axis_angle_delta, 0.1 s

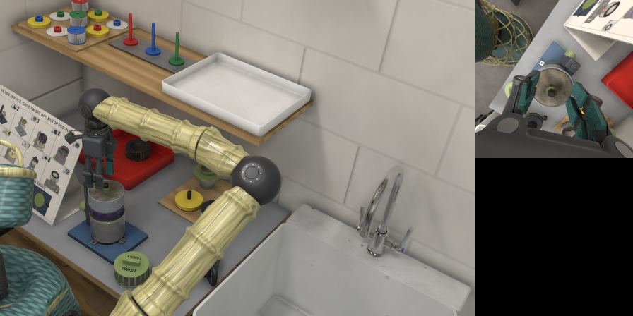R 535 57 231, 0 -1 -100, 99 14 0, 60. Base. Camera -576 -673 1261, 78 23 -58, 35 -93 10

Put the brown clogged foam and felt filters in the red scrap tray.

position: 0.1 -0.3 -1.2; rotation: -0.39 0.92 0.04 0.1; gripper: 3.5
base: 0.0 0.0 0.0
